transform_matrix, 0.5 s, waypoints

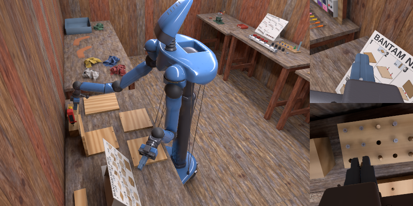R 722 -367 86, 26 -1 -97, -1 -100 0, 6. L 397 558 303, 67 69 -27, 72 -70 0, 0. Base. Camera 578 1312 1300, -26 -76 -60, -95 31 2
right matrix: 0.966 -0.008 0.257 0.722 -0.007 -1.000 -0.005 -0.367 0.257 0.003 -0.967 0.086; gripper: 0.006
left matrix: 0.186 0.718 0.671 0.397 0.190 -0.696 0.692 0.558 0.964 -0.001 -0.266 0.303; gripper: 0.000
base: 0.000 0.000 0.000

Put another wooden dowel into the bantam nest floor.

right matrix: 0.977 -0.021 0.210 0.603 -0.014 -0.999 -0.032 -0.211 0.211 0.028 -0.977 0.097; gripper: 0.000
left matrix: 0.186 0.718 0.671 0.397 0.190 -0.696 0.692 0.559 0.964 -0.001 -0.266 0.303
